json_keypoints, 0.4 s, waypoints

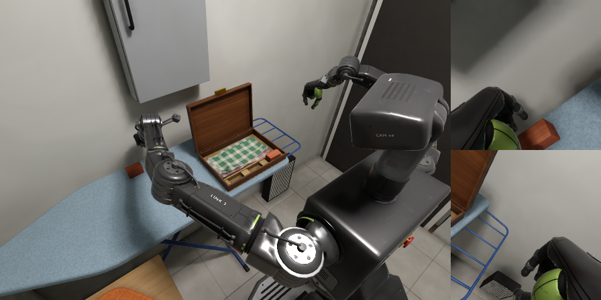R 488 -360 1045, 0 0 -100, 100 1 0, 10, tips 15 29 124, 16 64 125, 7 44 74, -10 40 66, -21 39 59. L 725 275 942, 0 1 -100, -100 -1 0, 29, tips 15 -16 124, 15 -77 125, 6 -43 74, -10 -40 66, -21 -39 60. Base. Camera -69 456 1626, 61 -41 -67, -57 -82 -1
{"right": {"points": [489.0, -360.5, 1165.5, 473.6, -360.1, 1045.5, 503.3, -359.7, 1045.4], "thumb": [14.9, 29.1, 124.4], "index": [15.6, 64.0, 125.0], "middle": [6.6, 43.8, 74.0], "ring": [-9.9, 40.2, 66.4], "little": [-21.4, 38.7, 59.4]}, "left": {"points": [725.2, 273.0, 1061.6, 699.9, 274.3, 941.7, 749.2, 274.8, 941.5], "thumb": [14.7, -15.9, 124.5], "index": [14.8, -77.0, 125.2], "middle": [6.5, -43.2, 73.9], "ring": [-9.7, -40.4, 65.9], "little": [-21.0, -38.7, 59.9]}, "base": [0.0, 0.0, 0.000]}

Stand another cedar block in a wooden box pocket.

{"right": {"points": [487.9, -360.1, 1166.2, 472.3, -359.8, 1046.3, 502.6, -359.4, 1046.2], "thumb": [15.0, 28.8, 124.8], "index": [15.5, 64.2, 125.0], "ring": [-9.9, 40.2, 66.5], "little": [-20.9, 38.9, 59.1]}, "left": {"points": [725.1, 274.8, 1048.5, 700.8, 275.7, 928.5, 749.8, 276.4, 928.6], "thumb": [14.6, -16.1, 124.4], "index": [14.8, -77.0, 125.1], "middle": [6.1, -43.4, 73.7], "ring": [-9.7, -40.4, 65.4], "little": [-21.2, -39.2, 59.6]}, "base": [0.1, 0.2, 0.000]}
